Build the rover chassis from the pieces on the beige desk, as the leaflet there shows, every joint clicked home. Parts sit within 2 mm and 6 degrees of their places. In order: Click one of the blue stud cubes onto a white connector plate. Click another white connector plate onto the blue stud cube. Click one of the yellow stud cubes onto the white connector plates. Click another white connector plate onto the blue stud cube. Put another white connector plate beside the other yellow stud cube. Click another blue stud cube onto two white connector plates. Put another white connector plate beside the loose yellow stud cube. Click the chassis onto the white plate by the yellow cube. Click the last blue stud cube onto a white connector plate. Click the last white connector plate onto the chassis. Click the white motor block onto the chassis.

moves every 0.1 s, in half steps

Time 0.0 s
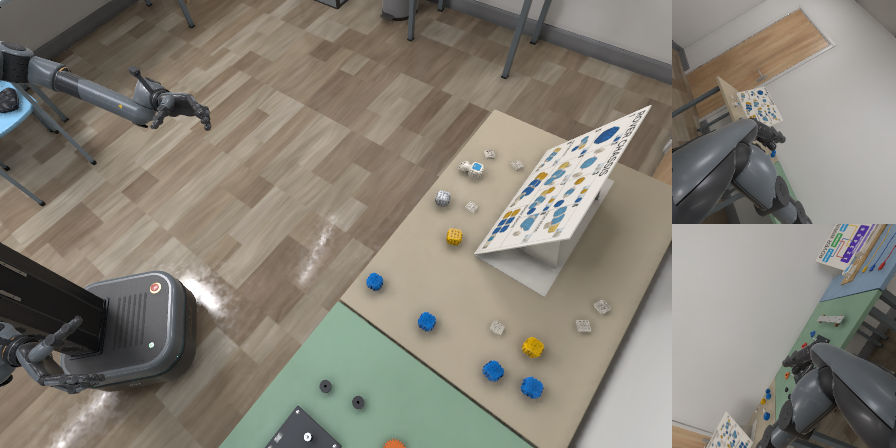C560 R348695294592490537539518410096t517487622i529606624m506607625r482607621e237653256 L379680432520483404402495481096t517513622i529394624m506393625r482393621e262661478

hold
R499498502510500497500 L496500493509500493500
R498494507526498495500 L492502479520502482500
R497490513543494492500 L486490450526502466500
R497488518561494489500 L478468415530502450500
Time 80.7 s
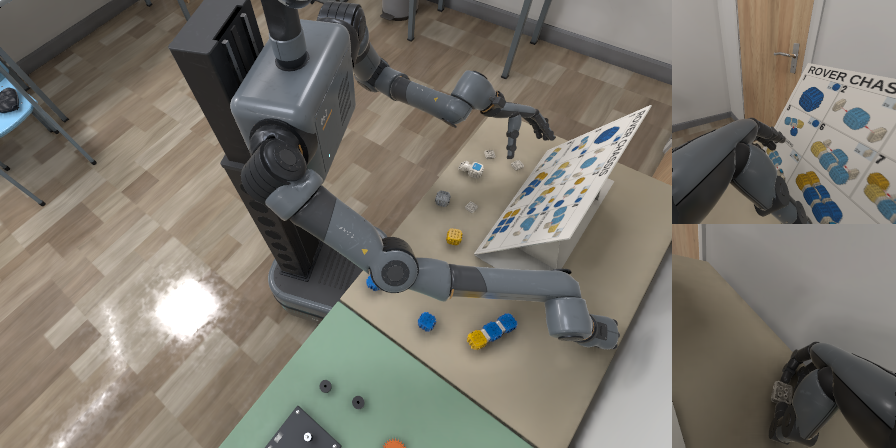C560 R615753313503598521597502477013t517524607i525564609m506544575r487540567e505688331 L600719425530574440410500456096t517513622i529394623m506393625r482393621e502715501

Rt500502499i500498498m500500499r500500499
Rt500503499i500497498m500500497r500500497
R500502500t501504500i500496499
Rm500500497r500500497
Rm500500497
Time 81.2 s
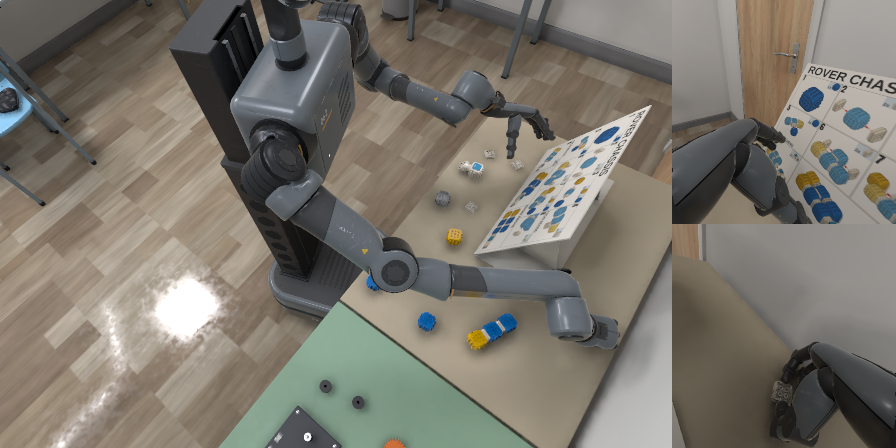C560 R615753313503598521597502477012t517526608i526564609m506544571r487540563e505688331 L600719425530574440410500456096t517513622i529394623m506393625r482393621e502715501

Rt500502499m500500497r500501498
hold
R500498500
R500494500
R493486498501502502500
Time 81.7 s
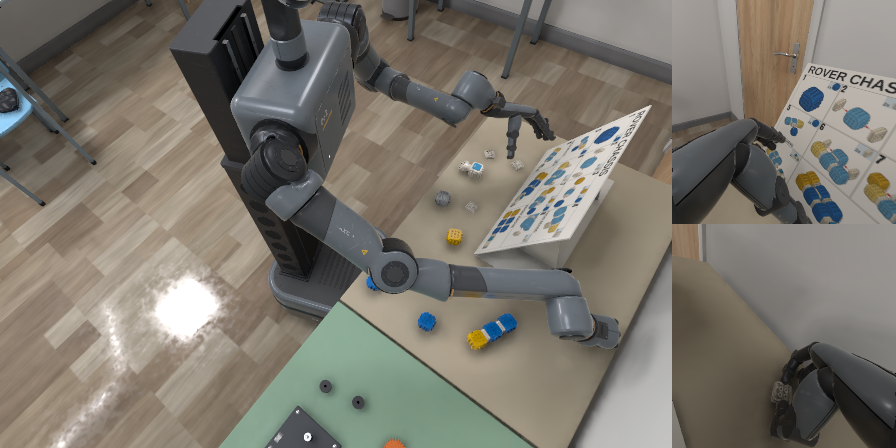C560 R615752313503598521597502477010t517527607i525563609m506544569r487541562e505688331 L600720425530574440410500456096t517513622i529394623m506393625r482393621e502716501

R483468499500506500500i500496498r500500499
R463460496500514500500t501503499i500495498m500500498r500500498
R436466493500528500500t501504499i500494498m500500497r500500497
R414474491502542499500m500500497
R406480491502552499500t500503499r500501499
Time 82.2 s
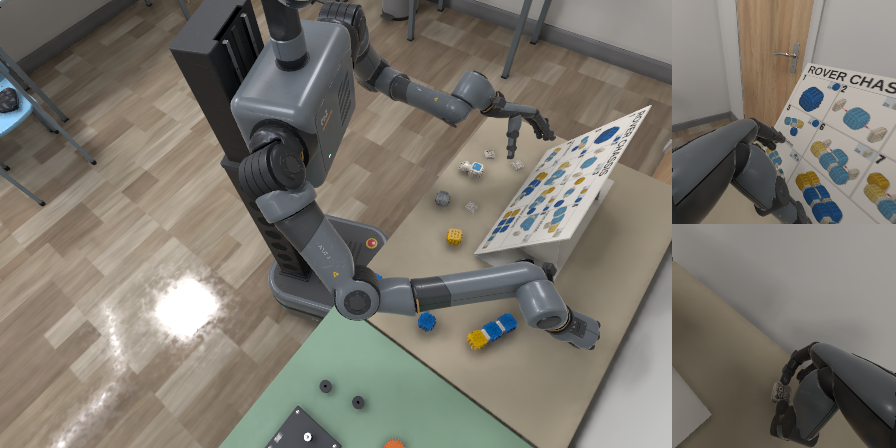C560 R599743311508598519588502453010t517527608i525563609m506544566r487541559e486699321 L600719425530574440410500456096t517513622i529394623m506393625r482393621e502716501

R409480493500558500500t500504498
R412482492500560500500m500500501
R414482491500560500500
R412482492501560502500t501503499i500495498r500499501
R410482492501558502500i500495497
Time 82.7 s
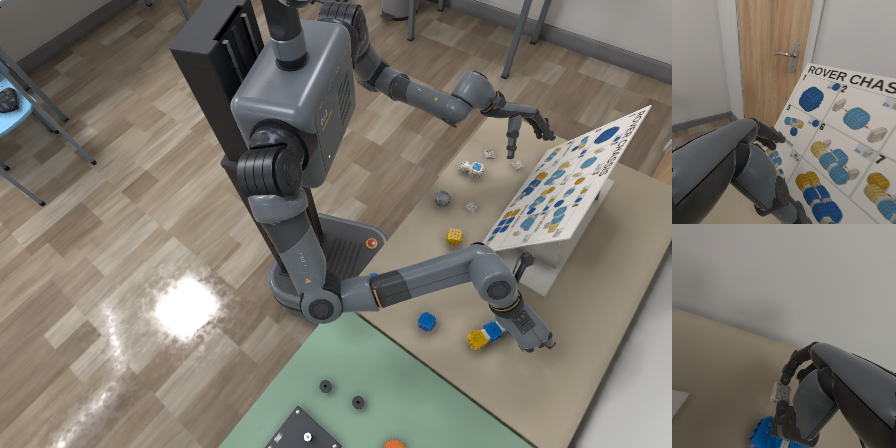C560 R575738308518598512550501413010t517527608i525563609m506544567r487542559e467710324 L600719425530574440410500456096t517513622i529394623m506393625r482393621e502715501

R413484493499552502500t501504498i500494497e459520516
R421488491499542502500
R436496493501528502500t501505497i500493497m500500499r500501499
R455504496501518502500
R476510496t501506497m500501498r500501498
